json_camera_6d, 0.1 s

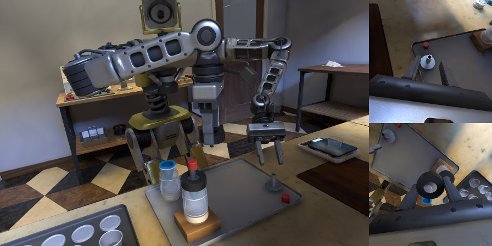R 62 24 523, 8 94 33, -29 34 -90, 57. L 259 113 685, -1 85 -53, -99 5 10, 43. Base. Camera 429, -8 -94 -33
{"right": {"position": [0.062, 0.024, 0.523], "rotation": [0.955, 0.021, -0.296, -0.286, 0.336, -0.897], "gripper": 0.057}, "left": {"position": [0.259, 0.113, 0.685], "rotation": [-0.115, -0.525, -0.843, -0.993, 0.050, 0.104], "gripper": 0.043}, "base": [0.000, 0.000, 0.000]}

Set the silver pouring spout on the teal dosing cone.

{"right": {"position": [0.062, 0.024, 0.523], "rotation": [0.955, 0.022, -0.295, -0.285, 0.335, -0.898], "gripper": 0.051}, "left": {"position": [0.259, 0.118, 0.683], "rotation": [-0.115, -0.527, -0.842, -0.993, 0.049, 0.105], "gripper": 0.043}, "base": [0.000, 0.000, 0.000]}
